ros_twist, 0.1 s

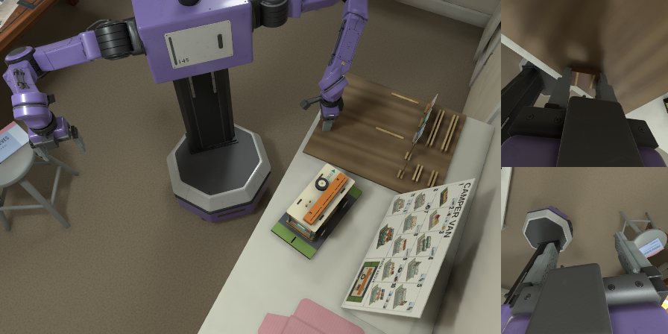R 330 -460 231, 0 0 -100, 0 -100 0, 94. L 317 372 24, 0 0 -100, 98 -19 0, 41. Base. Camera 1124 -91 1298, -48 11 -87, 27 96 -3

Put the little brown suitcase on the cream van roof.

right_twist: {linear: {x: 0.000, y: 0.000, z: 0.000}, angular: {x: 0.00, y: 0.00, z: 0.00}}
right_gripper: {position: 0.094}
left_twist: {linear: {x: -0.003, y: 0.000, z: 0.020}, angular: {x: 0.00, y: 0.00, z: 0.00}}
left_gripper: {position: 0.031}
cmd_vel: {linear: {x: 0.000, y: 0.000}, angular: {z: 0.00}}
